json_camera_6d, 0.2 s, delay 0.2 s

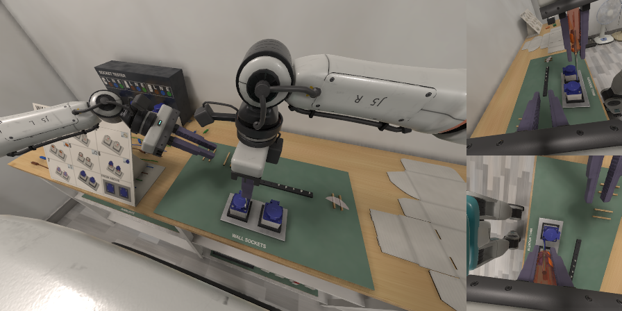R 37 78 377, 0 67 74, 30 -71 64, 25. L -67 -14 460, 83 37 41, -12 84 -52, 20. Base. Camera 545, 0 -68 -74
{"right": {"position": [0.037, 0.078, 0.377], "rotation": [-0.954, -0.224, 0.200, 0.301, -0.706, 0.641], "gripper": 0.025}, "left": {"position": [-0.067, -0.014, 0.460], "rotation": [0.537, -0.386, -0.750, -0.123, 0.844, -0.522], "gripper": 0.020}, "base": [0.000, 0.000, 0.000]}

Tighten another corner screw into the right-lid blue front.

{"right": {"position": [0.037, 0.083, 0.382], "rotation": [-0.269, -0.717, 0.643, 0.963, -0.196, 0.183], "gripper": 0.000}, "left": {"position": [-0.067, -0.014, 0.461], "rotation": [0.537, -0.386, -0.750, -0.122, 0.844, -0.522], "gripper": 0.020}, "base": [0.000, 0.000, 0.000]}
